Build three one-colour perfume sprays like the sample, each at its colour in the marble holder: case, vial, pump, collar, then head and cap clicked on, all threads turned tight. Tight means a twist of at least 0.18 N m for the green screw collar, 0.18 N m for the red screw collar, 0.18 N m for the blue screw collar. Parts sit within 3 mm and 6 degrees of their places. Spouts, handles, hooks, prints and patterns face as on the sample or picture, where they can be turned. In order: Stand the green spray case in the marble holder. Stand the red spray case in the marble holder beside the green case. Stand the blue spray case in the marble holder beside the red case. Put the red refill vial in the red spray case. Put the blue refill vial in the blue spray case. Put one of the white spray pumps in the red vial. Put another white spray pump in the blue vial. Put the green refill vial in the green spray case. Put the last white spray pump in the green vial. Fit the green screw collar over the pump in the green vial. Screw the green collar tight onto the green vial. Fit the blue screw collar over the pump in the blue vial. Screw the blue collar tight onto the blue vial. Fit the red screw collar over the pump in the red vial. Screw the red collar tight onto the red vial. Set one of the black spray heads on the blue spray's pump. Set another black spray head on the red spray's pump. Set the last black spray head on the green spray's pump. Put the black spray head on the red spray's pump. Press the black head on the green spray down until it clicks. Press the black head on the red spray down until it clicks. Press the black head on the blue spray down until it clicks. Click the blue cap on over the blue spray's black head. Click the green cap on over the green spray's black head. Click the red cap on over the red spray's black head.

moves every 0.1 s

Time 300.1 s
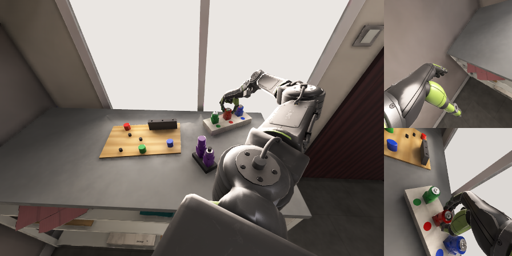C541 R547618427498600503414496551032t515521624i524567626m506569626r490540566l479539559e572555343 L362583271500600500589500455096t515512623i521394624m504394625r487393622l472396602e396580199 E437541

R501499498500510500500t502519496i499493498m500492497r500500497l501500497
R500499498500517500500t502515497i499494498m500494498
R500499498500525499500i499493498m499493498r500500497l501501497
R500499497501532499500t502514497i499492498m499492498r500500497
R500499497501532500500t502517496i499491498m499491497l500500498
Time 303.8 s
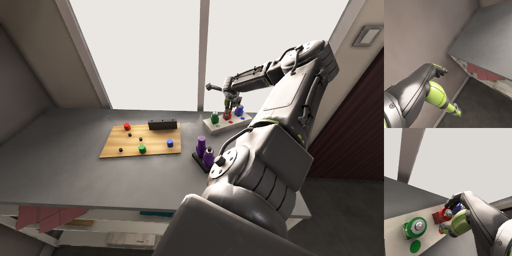C541 R547618427504600502532497595044t515517624i524576626m506577626r490540562l479539556e566530343 L362583271500600500589500455096t515512623i521394624m504394625r487393622l472396602e396580199 E437541

R500499498500465501500r500500502
R501498498500472501500r500500502l500500502
R501497500501477500500r500500502
R501497501501479500500r500500502
R500498500500479500500
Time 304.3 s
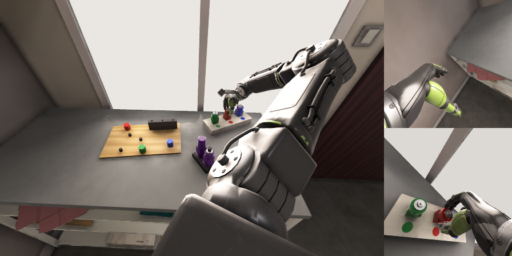C541 R547618427502600504480497598044t515517624i524576626m506577626r490540565l478539559e571531339 L362583271500600500589500455096t515512623i521394624m504394625r487393622l472396602e396580199 E437541

R499499499500477500500
R499499499500475500500
R498498499500473500500
R498498499500472500500
R500498500500468500500
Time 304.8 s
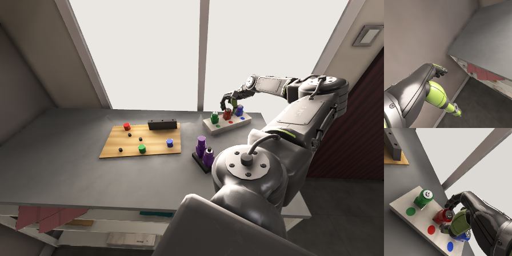C541 R547618427499600503437497578044t515517624i524576626m506577626r490540566l478539559e577549337 L362583271500600500589500455096t515512623i521394624m504394625r487393622l472396602e396580199 E437541

R500499500500463500500
R500498500501466500500
R499497499501481500500
R500497498
R501498497500499499500
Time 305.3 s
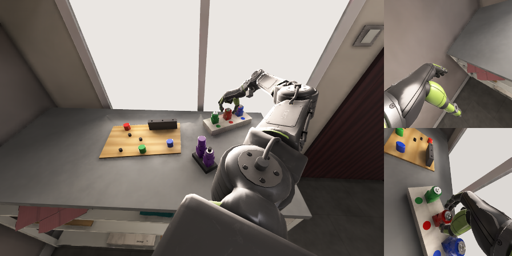C541 R546618427497600503410496543044t515517624i524576626m506577626r490540566l478539559e569556344 L362583271500600500589500455096t515512623i521394624m504394625r487393622l472396602e396580199 E437541

hold
hold
hold
hold
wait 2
R500498499500501500500t500505500i500494500m500494500
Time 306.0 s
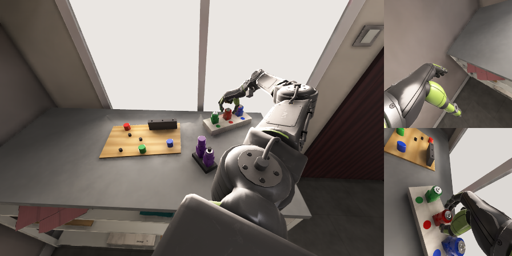C541 R547618427498600503410497543044t515517624i524576626m506577626r490540566l478539559e569556345 L362583271500600500589500455096t515512623i521394624m504394625r487393622l472396602e396580199 E437541

R500499499500502500500
R500499498500503500500t500505500i500494500m500494500
Rt500501500i500494500m500494500
R500498498501502500500t500499500i500494500m500494500
R499498499501503500500i500496500m500494500
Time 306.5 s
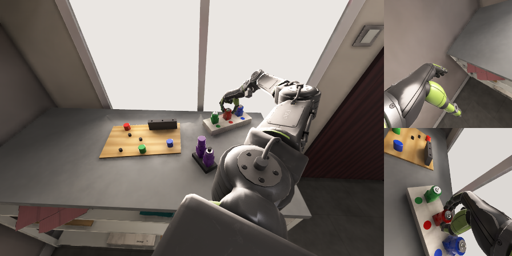C541 R547618427498600503411497546033t515521625i524569626m506569626r490540566l478539559e570556344 L362583271500600500589500455096t515512623i521394624m504394625r487393622l472396602e396580199 E437541

R500498498500503500500t501510498i499496499m500496498r500500499
R501499498500505500500t502522495i499493497m500494496r500500497l501501498
R501499498500510500500t503529492i498489496m500490495
R500499498500517500500r500500497l501501497
R500499498500526500500i498487496m499487495r500500497
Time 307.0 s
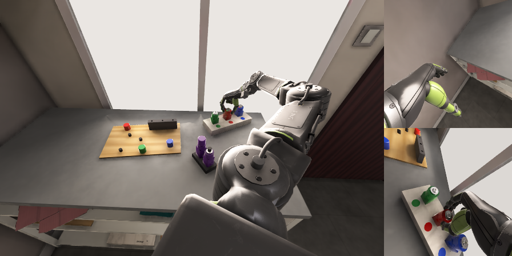C541 R547619427499600504421497561029t514524624i524568625m507568625r490540563l479540557e574554340 L362583271500600500589500455096t515512623i521394624m504394625r487393622l472396602e396580199 E437541

R501499498500533500500l500500498
R500499497501533500500i498486496r500500497l500500498
R500499497501527500500
R501499498500523500500r500501497l500501498
R501499498500522500500
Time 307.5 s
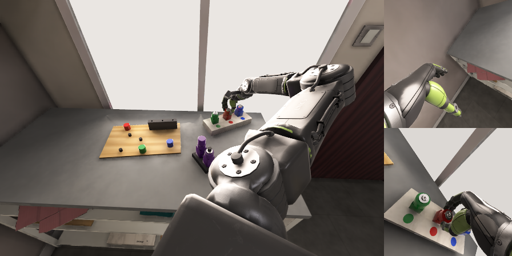C541 R547618427501600504464497593029t514524624i524567625m506568625r490540559l479540554e576539337 L362583271500600500589500455096t515512623i521394624m504394625r487393622l472396602e396580199 E437541

R501499497500522500500r500501498l500501498e477466511
R500500497500521501500
R500500497499520500500r500501498l500501498
R500500497499521500500e490495506
R500501497500524500500e500507503
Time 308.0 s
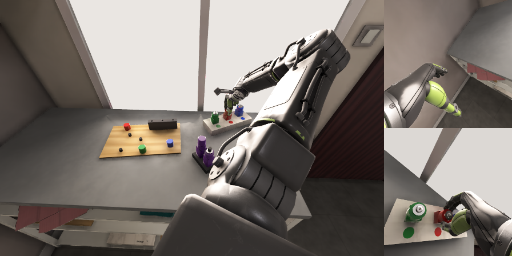C541 R547618427502600504502496600029t514524624i524568625m506568625r490542556l478542551e566526342 L362583271500600500589500455096t515512623i521394624m504394625r487393622l472396602e396580199 E437541

R501500498500532500500r499502499
R501500499500541500500
R500499500500545499500
R500499500499542499500
R501499499499525500500
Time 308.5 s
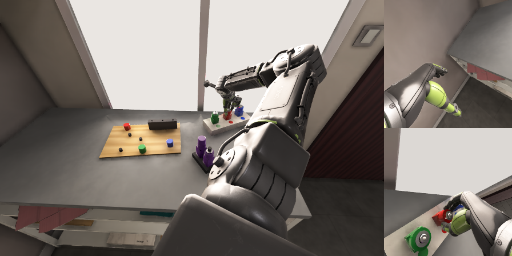C541 R547618427504600501566496575029t511524624i524567625m506569625r490543556l478542551e562535348 L362583271500600500589500455096t515512623i521394624m504394625r487393622l472396602e396580199 E437541

R501499498500508500500t508525493m500486495
hold
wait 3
Rt509525493
hold
hold
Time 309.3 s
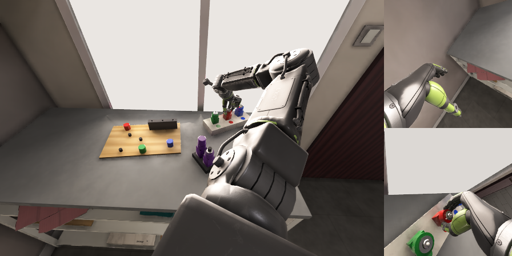C541 R547618427504600501571496570029t512524624i524567625m507569625r490543556l478542551e561536348 L362583271500600500589500455096t515512623i521394624m504394625r487393622l472396602e396580199 E437541

R501498498500511500500
R501498499500520500500
R500498499500515500500t509525492
R500498498500506500500
Rt511525492
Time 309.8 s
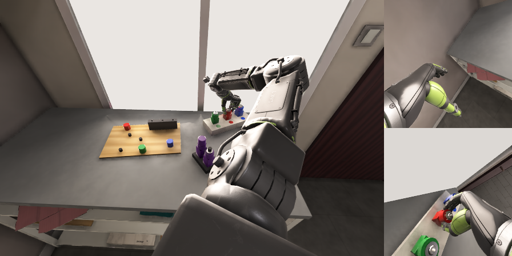C541 R547618427504600500583497555029t512524624i524566625m507569626r490543556l478542551e559541350 L362583271500600500589500455096t515512623i521394624m504394625r487393622l472396602e396580199 E437541

hold
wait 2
Rt512525492
hold
hold
R501498499500506500500
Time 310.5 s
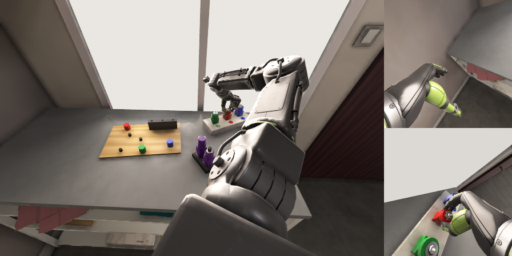C541 R547618427504600500584497555028t514524624i524567625m507569626r490543556l478542551e559541350 L362583271500600500589500455096t515512623i521394624m504394625r487393622l472396602e396580199 E437541

R500498499500511500500
R500498499500509500500
hold
hold
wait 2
Rt511525492m498484494
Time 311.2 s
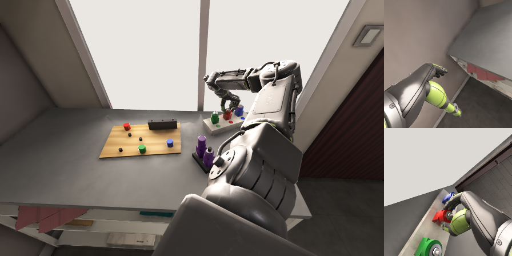C541 R546619427504600499589497546028t514524624i524566625m507569626r490543556l478542551e558544352 L362583271500600500589500455096t515512623i521394624m504394625r487393622l472396602e396580199 E437541

hold
hold
Rt508519495i498491498m500489496
R501498498500500500500t503507499i499497499m501496499
Rt500499500i500501500m501501500
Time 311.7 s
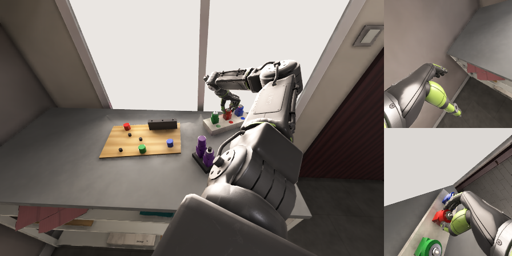C541 R547618427504600499588497547030t514523624i524567625m506569626r490543556l478542551e558544352 L362583271500600500589500455096t515512623i521394624m504394625r487393622l472396602e396580199 E437541

R501497498500500500500t500497500i500503500m500503500
R500489498t500496500i500505500m500505500
R498479498t501491500i499511500m500510500r500498504l500498504
R489470496501500500500t501493500m500507500l500499503
R477468492t501496500i500506500r500498507l501498506
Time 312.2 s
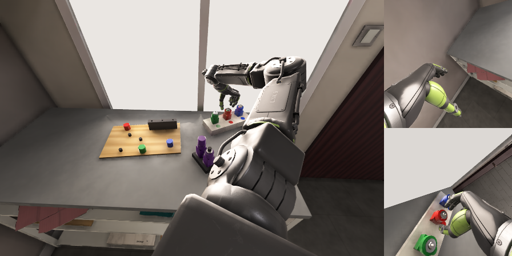C541 R544611426504600500588497547047t515515624i524577625m506578626r490542559l478540553e559541351 L362583271500600500589500455096t515512623i521394624m504394625r487393622l472396602e396580199 E437541

R462481486500499500500i500501500r500500504l501499504
R449497482t500501500r500500502l500500503
R444506481500499501500r500500502l500500502
R443507481r500500502
R444507481501499501500
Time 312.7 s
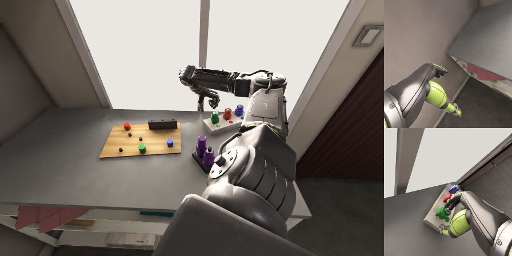C541 R515609417503600500588497548048t515515624i524578625m506579626r490541564l478539558e552552355 L362583271500600500589500455096t515512623i521394624m504394625r487393622l472396602e396580199 E437541

R446506481501498501500r500500502l501500501
R450505483l501500501
R453505484500499501500e466524507
R455507484r500499501e467507507
R453506483500499501500e465498507
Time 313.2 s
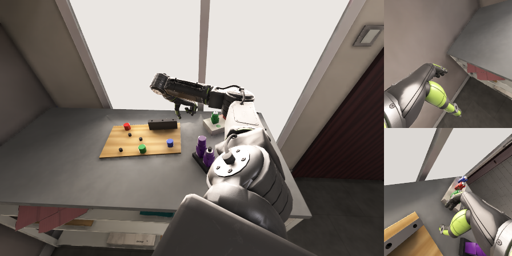C541 R488613408502600500587498550048t515515624i524578625m506579626r490541566l479539559e535567360 L362583271500600500589500455096t515512623i521394624m504394625r487393622l472396602e396580199 E437541

R450506482e461495506
R447506481500499501500e456497504
R446506481500499501500e453499501
R446506481500499501500e452501497
R445506481500499501500e449503493
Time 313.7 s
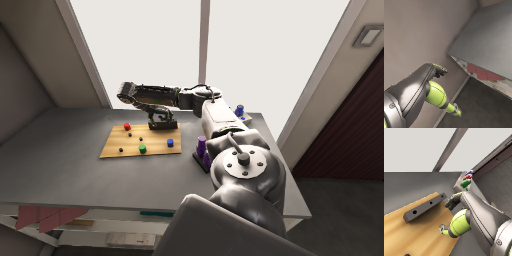C541 R461617399501600500586499551048t515515624i524578625m506579626r490540566l479539559e511566361 L362583271500600500589500455096t515512623i521394624m504394625r487393622l472396602e397580199 E437541

R445507481500499501500
R449510482
R458517485500499501500
R470521489
R485520493501499501500
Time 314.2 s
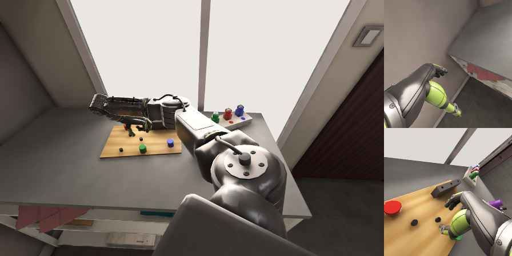C541 R435626390501600500585500553048t515515624i524578625m506579626r490540566l479539559e487570353 L363583271500600500589500455096t515512623i521394624m504394625r487393622l472396602e397580199 E437541

R496515497
hold
R501500499
hold
hold
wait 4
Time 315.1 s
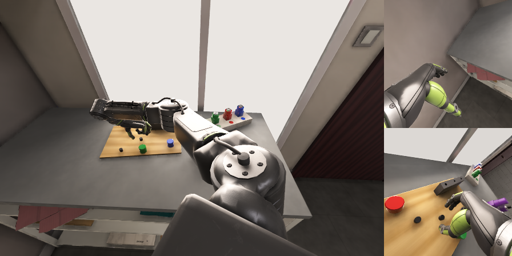C541 R435629390500600500585500553048t515515624i524578625m506579626r490540566l479539559e485572352 L363583271500600500589500455096t515512623i521394624m504394625r487393622l472396602e397580199 E437541

R500504499t500506500i500494500m500493499
R500510499t500502500i500499500m500498499
R500511498t500510499i499495500m500495499r500500498l500500499
R501509498t500504500i500495500m500495500r501500500l500500501
Ri500495500m500496500r500500501
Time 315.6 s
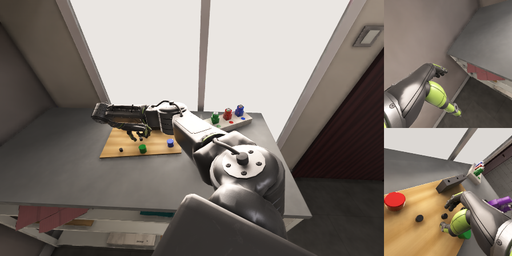C541 R435634390500600500585500553035t515523624i523573625m506573625r490540565l479539559e484574351 L363583271500600500589500455096t515512623i521394624m504394625r487393622l472396602e397580199 E437541

R501500499t500502501i500495500m500496501r500500501l500500501
Rt500503500i500496500m500496500
Rt500501500i500499500m500499500
Rt500505499i500497499m500497499r500500498l501500498
Rt500504500i500495500m500495500r500500499l501500500
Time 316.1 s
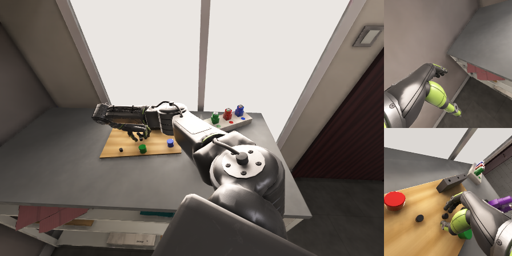C541 R435635390500600500585500553028t515525624i524568625m506569625r490540566l479539560e484574351 L363583271500600500589500455096t515512623i521394624m504394625r487393622l472396602e397580199 E437541

Rm500496500r500500501
Rt500503500m500496500r500500501l500500501
Rt500503500i500495500m500495500
Rt499504500i500495500
Ri500495500m500496500
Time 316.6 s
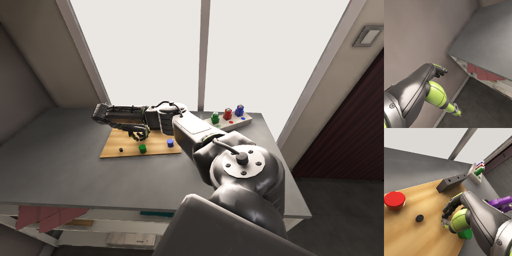C541 R435635390500600500585500553013t515531624i524559626m506560625r490540566l479539560e484574351 L363583271500600500589500455096t515512623i521394624m504394625r487393622l472396602e397580199 E437541

Rt500504500i500495500m500495500
Rt500504500i500495500m500495500
Rt500499500m500495500
Rt500503499i500498499m500499499l500500499
Rt501507498i499498499r500500497l500500497
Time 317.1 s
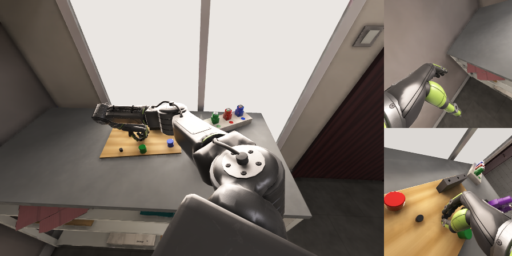C541 R435634390500600500585500553009t515531625i524556626m506557625r490540566l479539560e484574351 L363583271500600500589500455096t515512623i521394624m504394625r487393622l472396602e397580199 E437541

Rm500500499
Rt501508498i499497499m500498499r500500497
Ri499496499m500496499r500500497l501501498
Rt500506499r500500497l501501498
Rl501501498
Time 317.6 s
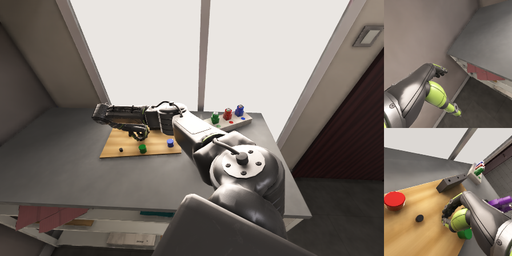C541 R435635390500600500585500553008t515533624i524556626m506557625r490540561l479540556e484574351 L363583271500600500589500455096t515512623i521394624m504394625r487393622l472396602e397580199 E437541

R501497499m500497499r500501498l500500498
R501489499
R504479500500499500500
R516472503500497500500e519486513
R530469508500496500500
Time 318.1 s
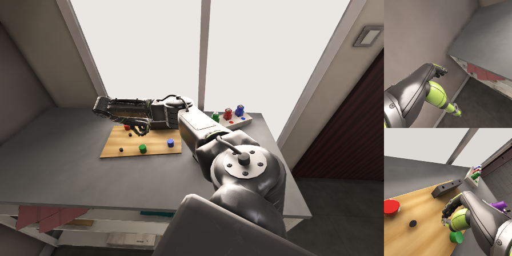C541 R440625392500600501583500556008t515533625i524556626m506557626r490541560l479540554e489571354 L363583271500600500589500455096t515512623i521394624m504394625r487393622l472396602e397580199 E437541

R544476513500494500500r499501499l500501499
R553484517500491500500
R557490518500491500500
R557490517500491500500
R556489517500491499500
